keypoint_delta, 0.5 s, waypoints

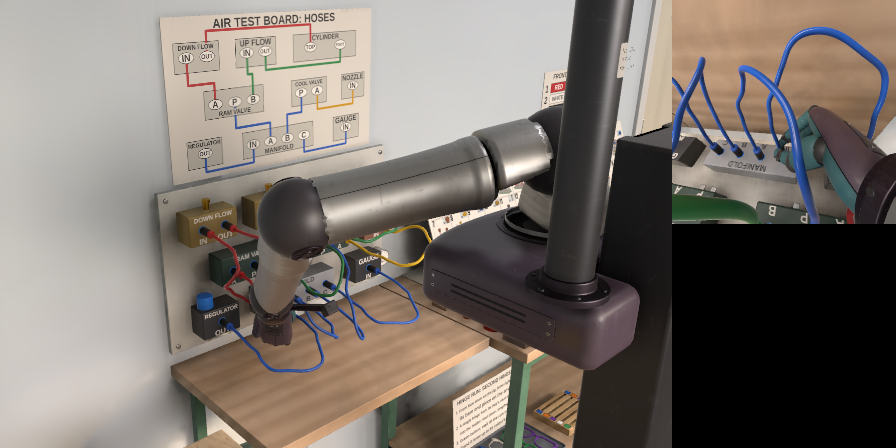R -100 658 1248, 2 10 100, -10 99 -9, 0, tips 15 37 124, 16 55 126, 7 45 63, -10 43 56, -22 42 51. Base. Camera 1604, 0 35 94, 100 0 0

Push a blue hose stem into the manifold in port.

R492497509500500500500500500t500504499i501494498m500499504r500499502l501500501 B500500500
